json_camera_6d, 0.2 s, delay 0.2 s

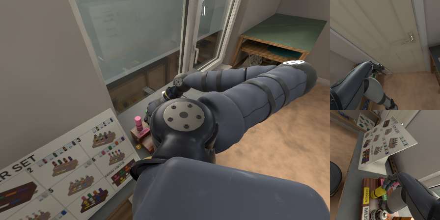R -36 62 647, -4 70 71, -96 17 -22, 28, tips 15 23 124, 23 66 123, 6 67 123, -10 40 66, -22 40 59. L -452 325 -102, 0 69 72, 97 16 -16, 96, tips 15 12 123, 21 -106 124, 4 -106 125, -13 -107 122, -28 -104 102. Base. Head -77 46. Camera 627, 0 -70 -72
{"right": {"position": [-0.036, 0.062, 0.647], "rotation": [0.279, 0.690, -0.668, -0.960, 0.173, -0.221], "gripper": 0.028, "thumb": [0.015, 0.023, 0.124], "index": [0.023, 0.066, 0.123], "middle": [0.006, 0.067, 0.123], "ring": [-0.010, 0.040, 0.066], "little": [-0.022, 0.040, 0.059]}, "left": {"position": [-0.452, 0.325, -0.102], "rotation": [0.223, -0.702, 0.676, 0.975, 0.160, -0.156], "gripper": 0.096, "thumb": [0.015, 0.012, 0.123], "index": [0.021, -0.106, 0.124], "middle": [0.004, -0.106, 0.125], "ring": [-0.013, -0.107, 0.122], "little": [-0.028, -0.104, 0.102]}, "base": [0.000, 0.000, 0.000], "head": [-1.345, 0.804]}

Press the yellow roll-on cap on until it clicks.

{"right": {"position": [-0.031, 0.052, 0.643], "rotation": [0.271, 0.690, -0.671, -0.963, 0.193, -0.190], "gripper": 0.047, "thumb": [0.015, 0.020, 0.124], "index": [0.024, 0.083, 0.127], "middle": [0.006, 0.081, 0.128], "ring": [-0.010, 0.040, 0.065], "little": [-0.021, 0.039, 0.060]}, "left": {"position": [-0.453, 0.320, -0.100], "rotation": [0.223, -0.699, 0.679, 0.975, 0.159, -0.157], "gripper": 0.096, "thumb": [0.015, 0.012, 0.123], "index": [0.021, -0.106, 0.124], "middle": [0.004, -0.106, 0.125], "ring": [-0.013, -0.107, 0.122], "little": [-0.028, -0.104, 0.102]}, "base": [0.000, 0.000, 0.000], "head": [-1.344, 0.804]}
